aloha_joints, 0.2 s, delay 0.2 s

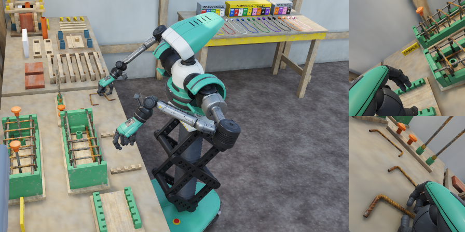R joints 79 112 -114 101 145 -15 -69, 314 -551 1, 10 1 -100, 99 12 10, 10, tips 17 29 106, 18 64 108, 6 43 74, -10 40 66, -22 39 59. L joints 88 82 -67 125 71 -78 47, 462 300 274, 0 0 -100, -100 -6 0, 41, tips 15 -19 125, 24 -74 125, 6 -74 126, -9 -40 65, -21 -39 60. Torso joints 267. Base. Camera 878 1527 1284, -38 -74 -55, -91 41 7
[1.537, 1.434, -1.163, 2.183, 1.247, -1.362, 0.819, 0.42, 0.015, -0.019, 0.125, 0.024, -0.074, 0.125, 0.006, -0.074, 0.126, -0.009, -0.040, 0.065, -0.021, -0.039, 0.060, 1.374, 1.951, -1.996, 1.769, 2.526, -0.255, -1.204, 0.10, 0.017, 0.029, 0.106, 0.018, 0.064, 0.108, 0.006, 0.043, 0.074, -0.010, 0.040, 0.066, -0.022, 0.039, 0.059, 0.267, 0.000, 0.000, 0.000]

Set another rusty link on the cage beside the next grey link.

[1.537, 1.434, -1.163, 2.183, 1.246, -1.362, 0.819, 0.42, 0.015, -0.019, 0.125, 0.023, -0.074, 0.125, 0.006, -0.074, 0.126, -0.009, -0.040, 0.066, -0.021, -0.039, 0.059, 1.396, 1.944, -2.022, 1.760, 2.535, -0.251, -1.220, 0.10, 0.017, 0.029, 0.106, 0.017, 0.065, 0.108, 0.006, 0.043, 0.074, -0.010, 0.040, 0.066, -0.021, 0.039, 0.059, 0.267, 0.000, 0.000, 0.000]
